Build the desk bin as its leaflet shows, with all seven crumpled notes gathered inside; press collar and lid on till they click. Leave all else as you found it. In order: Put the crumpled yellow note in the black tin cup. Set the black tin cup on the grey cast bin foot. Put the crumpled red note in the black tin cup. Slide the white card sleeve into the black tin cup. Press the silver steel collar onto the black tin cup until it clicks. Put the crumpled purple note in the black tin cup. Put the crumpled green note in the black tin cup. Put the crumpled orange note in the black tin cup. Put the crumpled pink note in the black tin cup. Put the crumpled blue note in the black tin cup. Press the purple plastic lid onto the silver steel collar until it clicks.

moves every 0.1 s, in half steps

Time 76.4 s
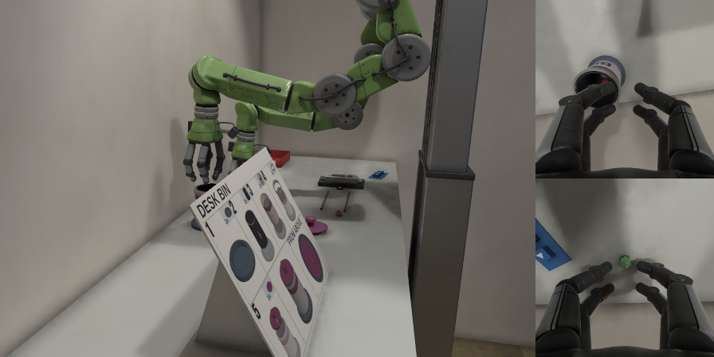C515 R480606642487599503477500403032t518476647i518524647m482524647r482476647e564545629 L462576551495600503457500410026t519521646i518478647m482479647r482521646e541522535

R502524501t500508500i500492500m500491500r500509500 L471472395
Rt500512500i500488500m500488500r500512500 L473472396
Rt500502499i500497499m500497499r500503499 L475472397
Rt500505498i500491497m500491497r500509497 L478474396
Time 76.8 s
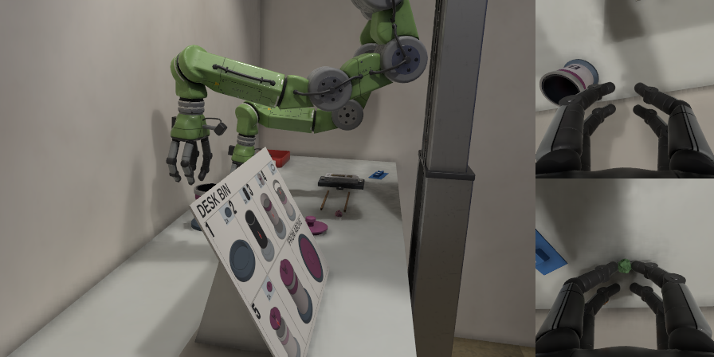C515 R480610642487599504477500403017t518483646i518517646m482515646r482485646e565545629 L455570526495600503457501410026t519521646i518479647m482479647r482521646e536519530

Rt500509497i500487495m500488495r500512495 L480476395
Rt500511497i500486495m500486495r500514495 L483478394e472478469
Rt500510496i500486495 L488482391e472478467
Rt500510496i500485495e497496501 L494486392e476480464
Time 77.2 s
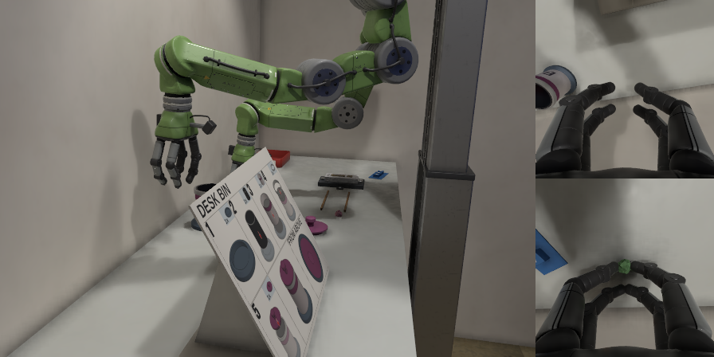C515 R480610642486599504477500403014t518486646i518515646m482506643r482494643e565544629 L452566504495600503457501410026t519521646i518479647m482479647r482521646e530514523

L501488392e478486463
L502488393e480486459
L507488393e481484458
L509488392e481482456
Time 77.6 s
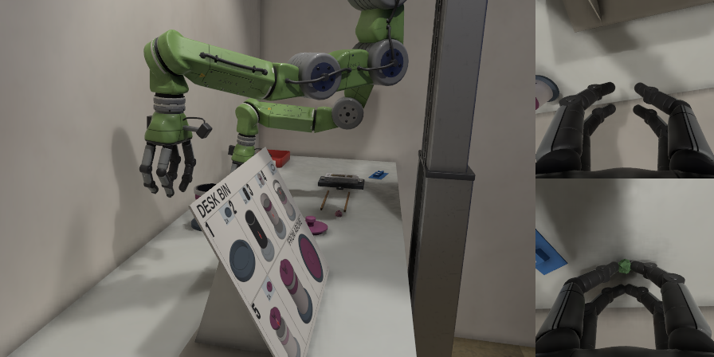C515 R480609642486599504477500403014t518486646i518515646m482506643r482494643e565544629 L452564484495600503457501410026t519521646i518479647m482479647r482521646e525511514

L511490392e480482453
L509490393497500501500e479480450
L509490398e478480448
L508488406e480478449
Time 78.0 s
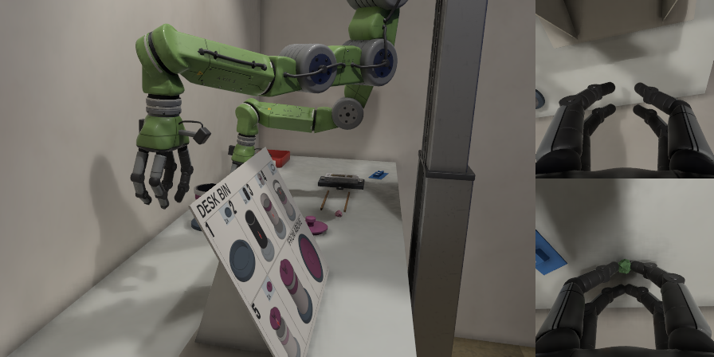C515 R480609642486599504477500403014t518486646i518515646m482506643r482494643e565544629 L454563459495600503457501410026t519521646i518479647m482479647r482521646e521507504

L509490426e484480459
L508492449
L505496476
L503496493
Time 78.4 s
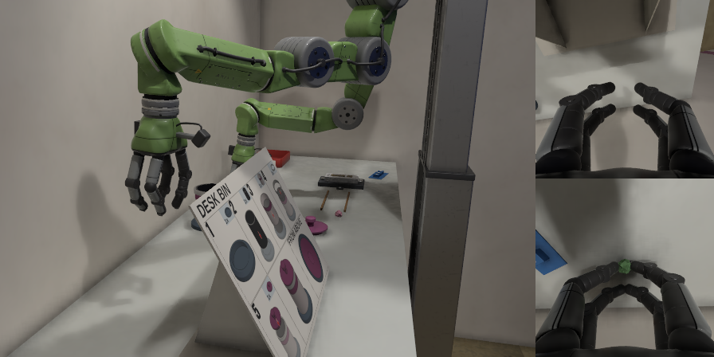C515 R480609642486599504477500403014t518486646i518515646m482506643r482494643e565545629 L455562450495600502457500410026t519521646i518479647m482479647r482521646e519503497

hold
hold
hold
hold
L503498503
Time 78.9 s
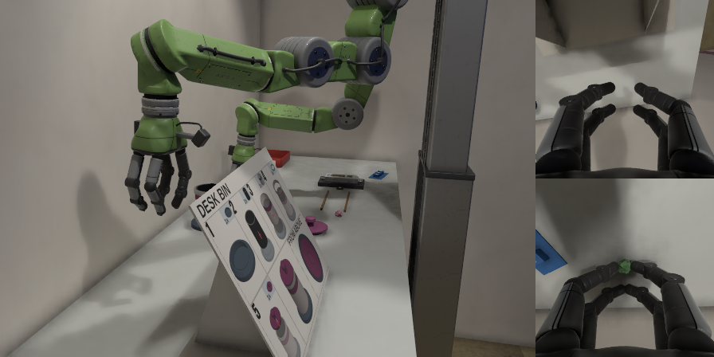C515 R480609642486599504477500403014t518486646i518515646m482506643r482494643e565545629 L455562450495600502457500410026t519521646i518479647m482479647r482521646e519503497

R503500499 L503496503
hold
R502500501
hold
hold
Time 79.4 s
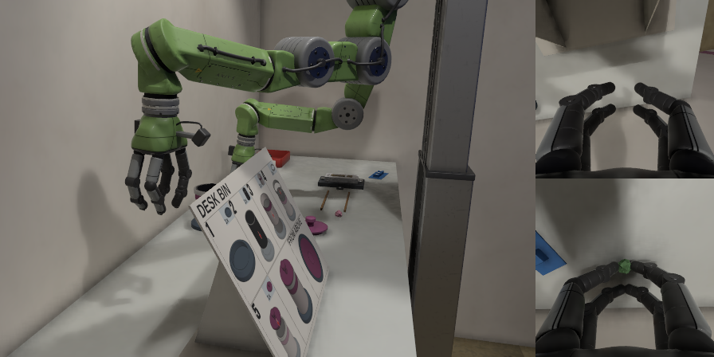C515 R480610642486599504477500403014t518486646i518515646m482506643r482494643e565545629 L455562450495600502457500410026t519521646i518479647m482479647r482521646e519503497

R502476496
R500454485
R493446458
R486450429
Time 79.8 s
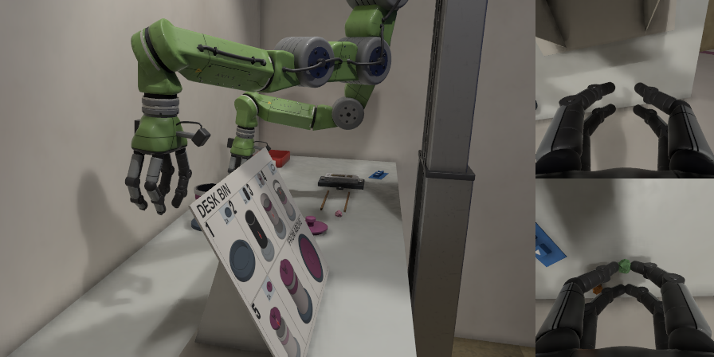C515 R479603638486599504477500403014t518486646i518515646m482506643r482494643e565544629 L455562450495600502457500410026t519521646i518479647m482479647r482521646e519503497

R480450410
R481454404
R483456404
R483456404
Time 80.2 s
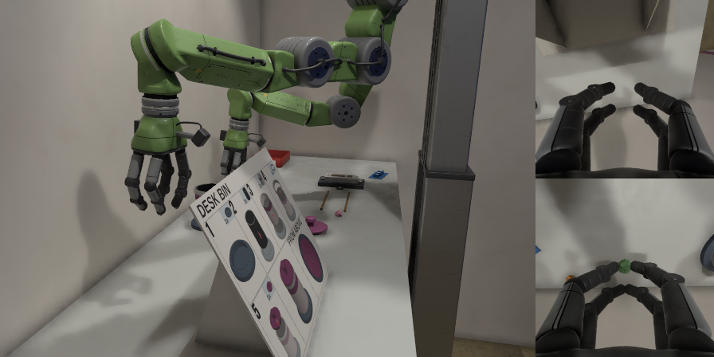C515 R475592616486599504477501403013t518486646i518515647m482506643r482494643e560543624 L455562450495600502457500410026t519521646i518479647m482479647r482521646e519503497

R482454406
R482454406
R481454404
R481460404
